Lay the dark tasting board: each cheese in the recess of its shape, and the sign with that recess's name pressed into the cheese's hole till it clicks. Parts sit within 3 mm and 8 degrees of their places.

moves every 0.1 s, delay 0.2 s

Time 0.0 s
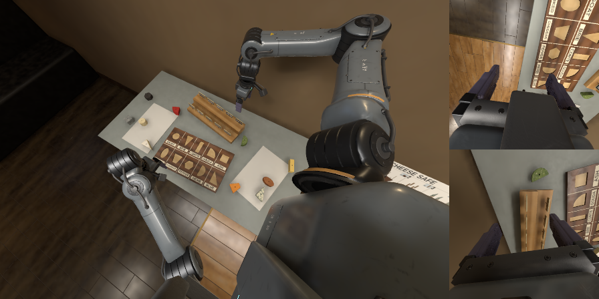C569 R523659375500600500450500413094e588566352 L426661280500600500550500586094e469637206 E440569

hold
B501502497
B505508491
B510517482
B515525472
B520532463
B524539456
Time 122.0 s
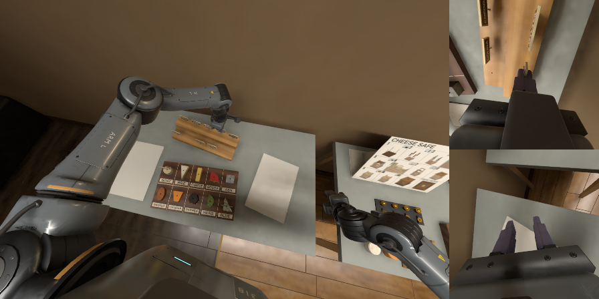C569 R610665259534586539521534408036e628578173 L494686351500600500539500592003e443576313 E522569

L494504448499497500500
L494505443500496500500
L494504441500495500500e481501500
L493504440499495500500e487501500
L493504440499495500500e490507499
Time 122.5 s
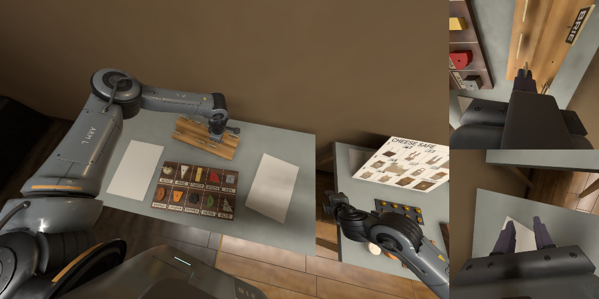C569 R610665259534586539521534408036e628578173 L491685327500600501533500594003e430575314 E522569

L493505440500495500500e493509499
L493504441500495500500
L492505441499495500500
L492504441499495500500
L491504441500496501500
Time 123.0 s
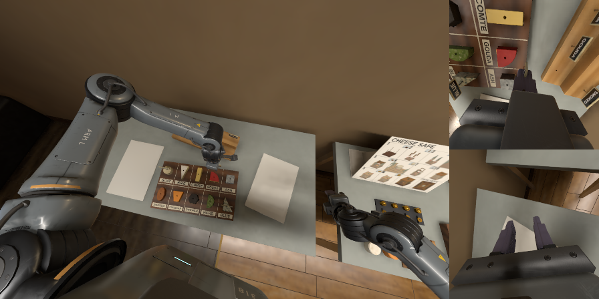C569 R610665259534586539521534408036e628578173 L487687293500600500523500597003e428580314 E522569

L489504442500496500500
L489505445500496500500
L490507457
L493508471499499500500
L496505485499499500500e508506497
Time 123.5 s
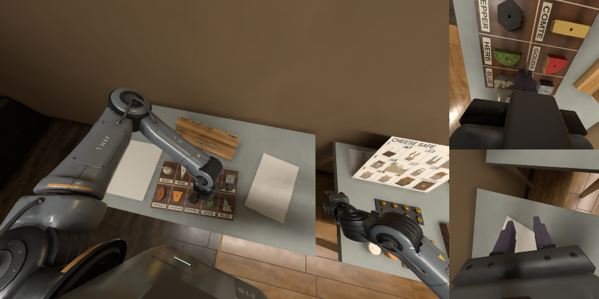C569 R609665259534586539521534408036e628578173 L481690262500600500516500599003e436591311 E522569

Le505500499
hold
hold
L500504500
L501508500
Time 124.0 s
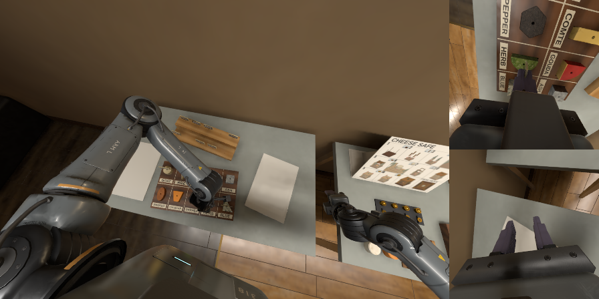C569 R610665259534586539521534408036e628578173 L480692256500600500515500599003e438593310 E522569

L501510500501500500500
L500512500
L500514500
L500514500
L500508500
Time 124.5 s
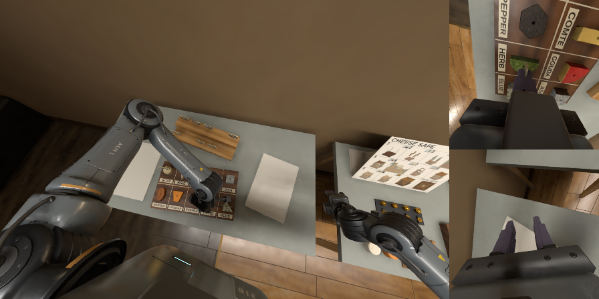C569 R610665259534586539521534408036e628578173 L480697256500600500515500599003e438597309 E522569

hold
L500503500
L500500500
hold
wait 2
L500500500500500500519
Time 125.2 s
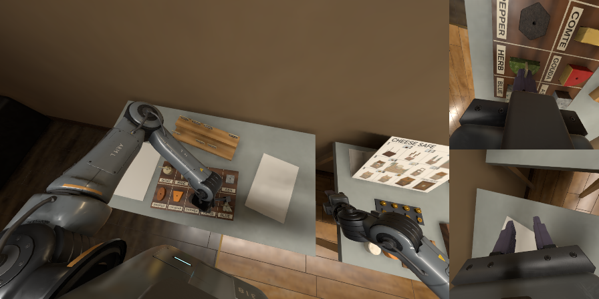C569 R610665259534586539521534408036e628578173 L480699256500600500515500599003e438597309 E522569

hold
hold
hold
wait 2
L500497500
L500484500
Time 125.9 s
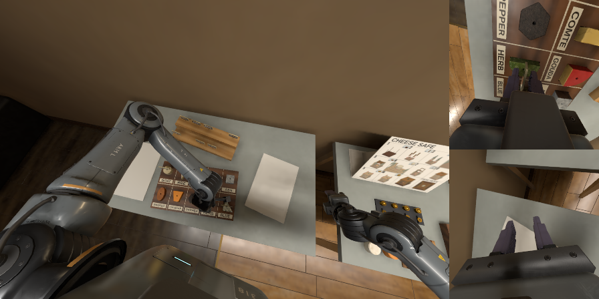C569 R610665259534586539521534408036e628578173 L480699256500600500515500599022e437597309 E522569

L500471503
L500469520500501500500
L499475538500502500500
L495485551500502501500
L491495557500503501500
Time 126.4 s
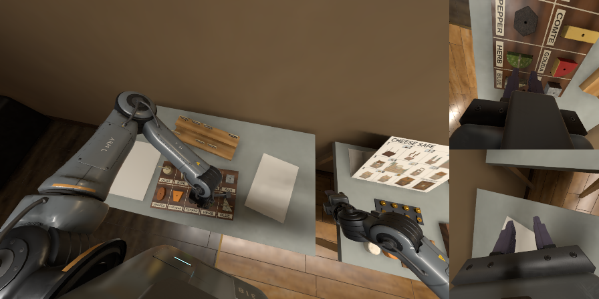C569 R610665259534586539521534408036e628578173 L480686265500600500516500599022e432586312 E522569

L488499558500504500500
L485500559500504500500e464483498
L482500558500503500500e468483497
L480500557500503499500e473486495
L478500556500504500500
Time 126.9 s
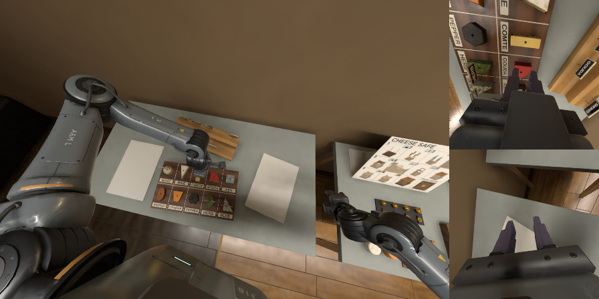C569 R610665259534586539521534408036e628578173 L472685297500600500522500597022e412576312 E522569

L477500556500504500500
L477501556500504500500
L475500556501504500500
L475500555501504500500
L475500554500504500500
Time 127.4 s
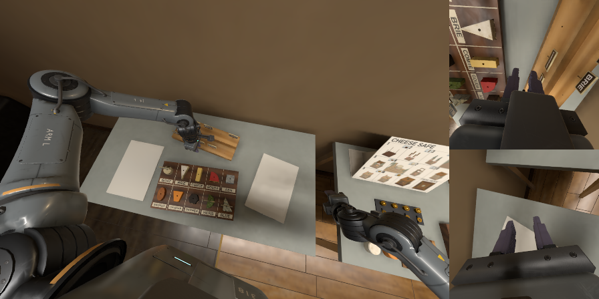C569 R610665259534586539521534408036e628578173 L460685329500600500530500596022e403571310 E522569

L476500555500504500500
L476500555500504500500
L476500555501503500500
L477500553501502500500
L480501543500502500500
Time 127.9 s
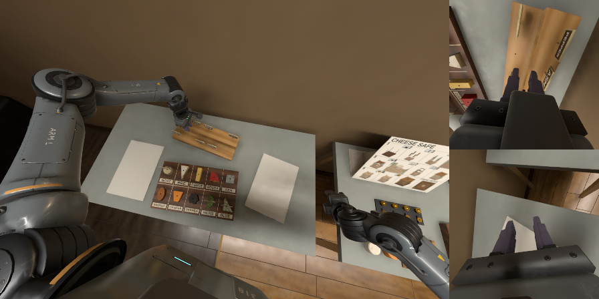C569 R610665259534586539521534408036e628578173 L446685359500600500536500593022e408572312 E522569

L486502532
L492509517
L498517505501500501500
L500521500
L500519500
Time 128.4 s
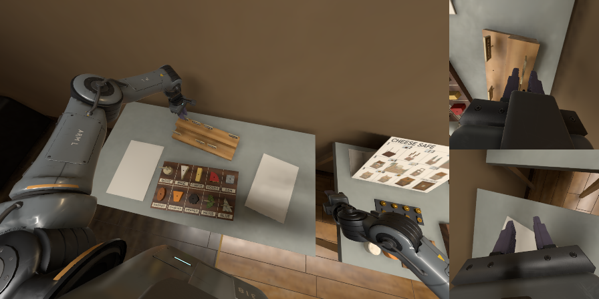C569 R609665259534586539521534408036e628578173 L440689374500600499538501592022e419579313 E522569

L500511500
hold
hold
hold
L500500500
L500500500500500500478
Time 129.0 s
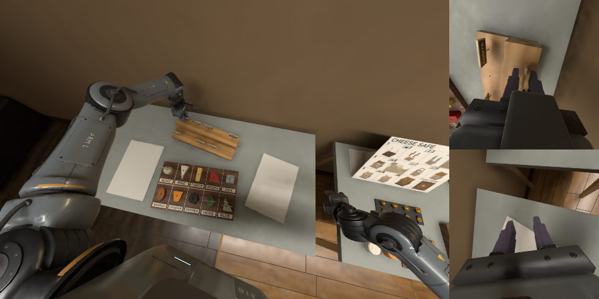C569 R610665259534586539521534408036e628578173 L440694374500600500538500592022e422583313 E522569

hold
hold
hold
hold
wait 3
L500497500
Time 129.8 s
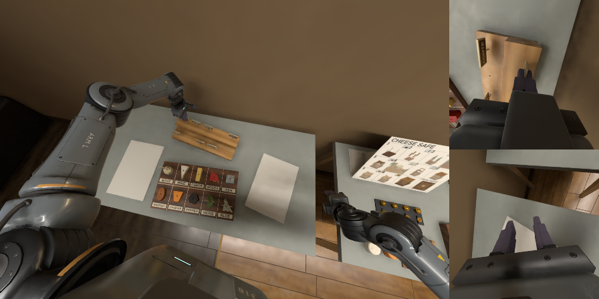C569 R610665259534586539521534408036e628578173 L440694374500600500538500592003e422583313 E522569

L500489500
L500481500
L499475500
L501480489
L506492470500499500500
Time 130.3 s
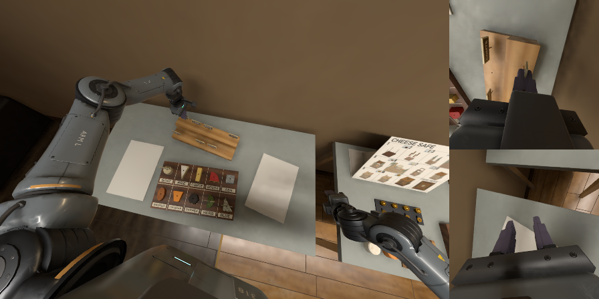C569 R610665259534586539521534408036e628578173 L439686373500600500538500592003e418577313 E522569

L509502451500497500500
L511504442500497500500e465490490
L512503439499497499500e471493491
L513504438499496499500e476499491
L512505437499496500500e478509490
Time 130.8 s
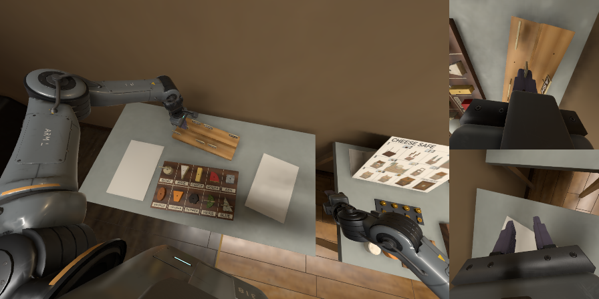C569 R609665259534586539521534408036e628578173 L443685351500600501535499594003e403571310 E522569

L512504436499496500500e480511490
L512503438499495500500
L513503439500495500500
L512504438500496500500
L511504437499496500500
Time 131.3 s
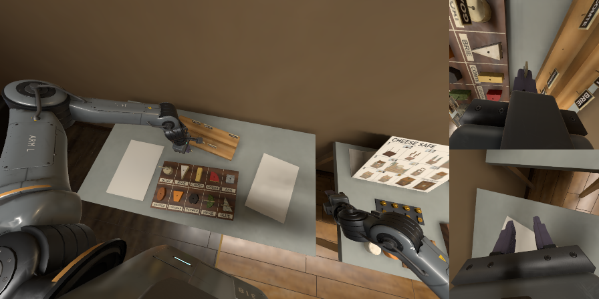C569 R609665259534586539521534408036e628578173 L450687317500600500526500597003e392574305 E522569

L511504438499496500500
L511504439500496500500e516514506
L510504438500496500500e522518507
L508504438499497500500e527522506
L505505445499497500500e527523505
